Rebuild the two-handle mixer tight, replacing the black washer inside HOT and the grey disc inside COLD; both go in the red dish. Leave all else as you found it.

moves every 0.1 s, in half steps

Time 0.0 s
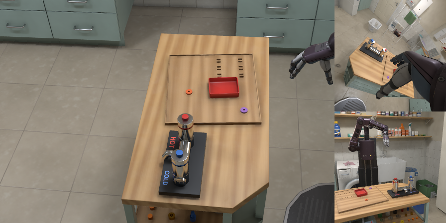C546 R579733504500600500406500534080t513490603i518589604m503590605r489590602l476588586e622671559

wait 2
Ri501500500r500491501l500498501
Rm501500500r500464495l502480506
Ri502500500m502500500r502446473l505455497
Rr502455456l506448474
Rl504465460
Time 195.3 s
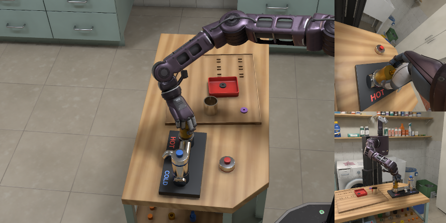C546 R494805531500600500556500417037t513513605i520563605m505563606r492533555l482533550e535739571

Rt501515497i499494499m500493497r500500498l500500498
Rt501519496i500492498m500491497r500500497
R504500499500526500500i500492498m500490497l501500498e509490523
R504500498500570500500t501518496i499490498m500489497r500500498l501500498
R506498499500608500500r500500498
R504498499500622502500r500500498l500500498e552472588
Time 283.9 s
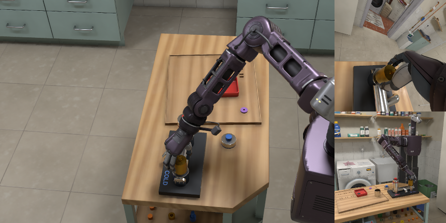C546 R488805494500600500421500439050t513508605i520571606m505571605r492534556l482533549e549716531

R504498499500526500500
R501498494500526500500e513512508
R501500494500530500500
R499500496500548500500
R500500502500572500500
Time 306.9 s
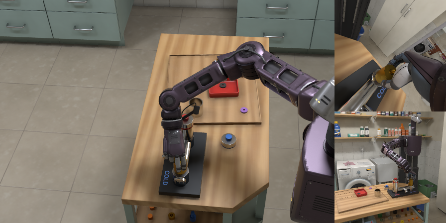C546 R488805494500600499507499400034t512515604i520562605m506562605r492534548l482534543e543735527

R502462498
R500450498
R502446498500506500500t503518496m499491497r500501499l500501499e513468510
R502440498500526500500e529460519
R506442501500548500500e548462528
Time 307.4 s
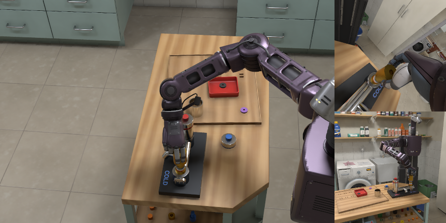C546 R488795494500600500504500400034t512515604i520562605m505562605r492535547l482534543e546729530

R520448512500562500500e571464533
R535458524500570500500e591466537
R551478536500576500500
R562498545500584500500
R569516548500590500500t500518496m500492498r499501500
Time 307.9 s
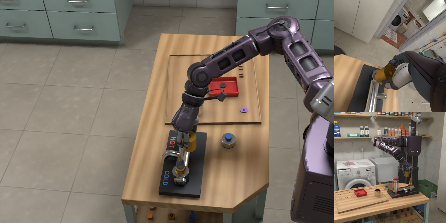C546 R497786501500600500443500418034t513515604i520562605m505562605r492535547l482535542e569722538

R566534546500592500500
R555554537500586500500
R546572532500570500500
R542590529500540500500
R540598531e524536497
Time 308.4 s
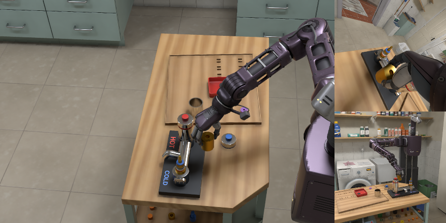C546 R511801511500600500406500467034t512515604i520562605m505562605r491536547l482535542e589727539

R538594529
R533580524
R522558513500500500500
R511540505
R502520502
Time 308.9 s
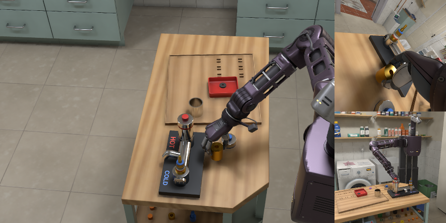C546 R518819516500600500405499468034t512515604i520562605m505562605r491536547l482535542e589733539

hold
hold
hold
R499506496
R499514496
R499516496
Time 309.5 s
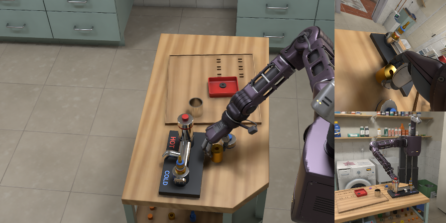C546 R518821516500600500405500468034t512515604i520562605m505562605r491536547l482535542e588734539

R500514498
hold
hold
hold
Rt500509499i500495499m500495499
Rt501500500i500499500m500499500
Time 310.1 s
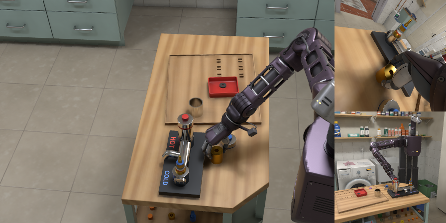C546 R518823517500600500405500468035t512514604i520563605m505562605r491536547l482535542e587735539

R499500496t500498500i500502500m500502500
Rt500496500i500504500m500504500
Rt500492500i500510500m500510500r500500501l500500501
Rt500492500r500500503l500498504
Rt500495500i500506500r500499503l500499503
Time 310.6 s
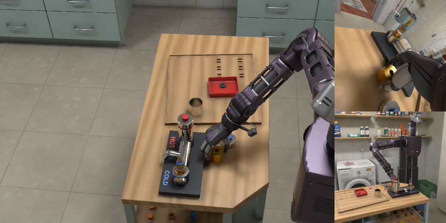C546 R518823516500600500405500468053t512506604i520572605m505571605r491536549l481534545e587735539

Rr500498506l501499505
R500490498
R500470498t501501500m501500500r500500503l501499503
R497448494r500500502l500499502
R491428489500498500500l500500501
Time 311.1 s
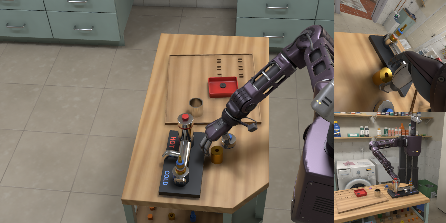C546 R517816516500600500405500468054t513506604i520573605m506573605r491534554l482533549e589733539

R477420479500496500500l500500501
R462416469500494500500
R451420460500494498500r500500501
R444424457500494500500
R437436450500494500500
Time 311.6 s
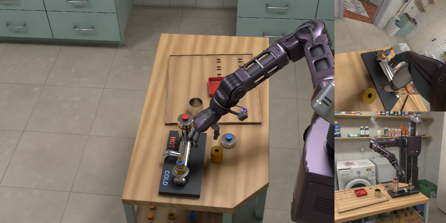C546 R507797508500600500407500463054t513506604i520573605m506573605r491534556l482533550e587728539

R428452445500496500500
R426472441500496500500
R428488445500496500500
R444498453500496500500
R459500467
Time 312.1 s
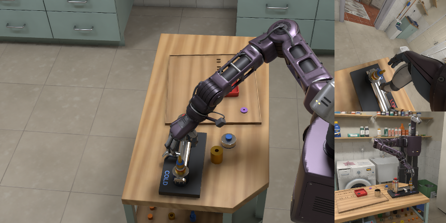C546 R490792496501600500408501460054t513506604i520573605m506573605r491534556l482533550e567726538

R477500479500498502500
R491500489
hold
hold
R500516498t500505500i500495500m500495500
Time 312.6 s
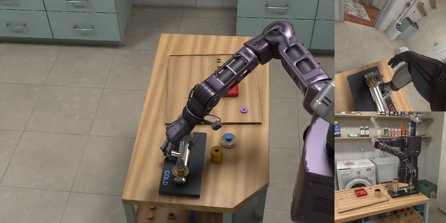C546 R488792494500600500409500460054t513506604i520573605m506572605r491534556l482533550e563726537

R498534498
R500546498t500505500i500495500m500495500
R500546500t500501500i500499500m500499500
R502542498t500506500i499497500m500497500r500500499
R500536498t500502500i500498500m500498500r500499500
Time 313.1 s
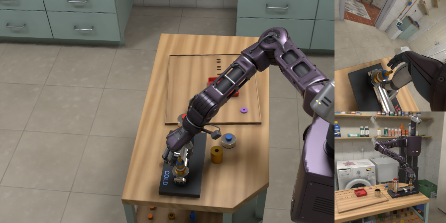C546 R488803494500600500409500460041t513513605i520567605m506567605r491534555l482533550e561731536

R500520498t500506500i500496500m500496500r500500499
R500508498t500499500i500499500m500499500r500500501
hold
Ri500501500m500501500
hold
Rt500505500i500495500m500495500
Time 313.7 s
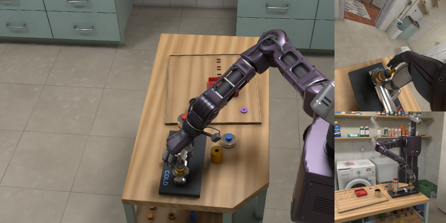C546 R488805494500600500409500460040t513513605i520565605m506565605r491534556l482533550e560732536

R502498498r500500499
Ri500495500m500495500
Rt500505500i500495500m500495500
Ri500495500m500495500
Rt500504500i500495500m500495500
